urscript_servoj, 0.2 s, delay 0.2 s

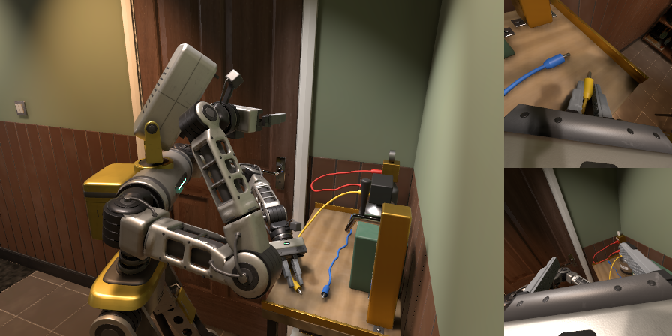R joints 80 22 -11 132 -105 88 38, 324 -46 488, 52 85 -7, 85 -52 -4, 110. L joints 64 35 -87 109 -120 33 7, 431 -50 17, 27 -75 -60, -94 -34 0, 17. Torso joints 412. Base. Camera 347 -840 621, -5 95 -32, 100 5 0
servoj([1.4049, 0.3874, -0.1927, 2.3080, -1.8334, 1.5285, 0.6588]) # right
rq_move(0) # right
servoj([1.1084, 0.6097, -1.5103, 1.8980, -2.0867, 0.5795, 0.1164]) # left
rq_move(217) # left
set_torso([0.412])
set_base([0.000, 0.000, 0.0000])

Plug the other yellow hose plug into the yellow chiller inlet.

servoj([1.1132, 0.6144, -1.5084, 1.9034, -2.0805, 0.5828, 0.1158]) # left
rq_move(254) # left
set_base([0.000, 0.000, 0.0002])
